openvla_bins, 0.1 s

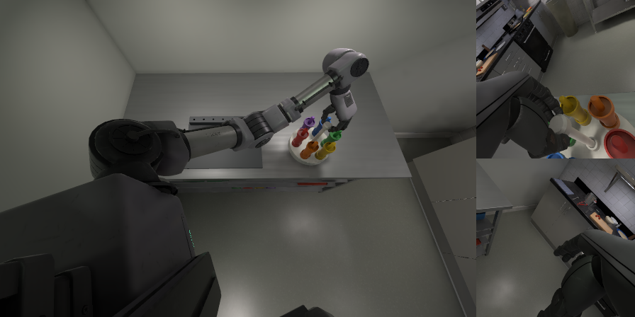R 444 418 253, 0 36 93, 93 -34 13, 96, tips 15 -12 123, 26 105 124, 5 106 125, -16 106 122, -40 102 103. L 355 -131 640, 0 36 93, -60 -75 29, 26, tips 15 -24 125, 22 -66 126, 5 -65 125, -12 -43 56, -28 -40 50. Base. Head 69 69. Camera 1613, 0 -36 -93

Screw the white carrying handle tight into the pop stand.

128 128 128 128 128 128 255 128 128 128 128 128 128 128 128 128 128 128 128 128 128 128 128 128 128 128 127 126 70 128 128 128 128 128 128 128 128 128 128 128 128 128 128 128 128 128 128 128 128
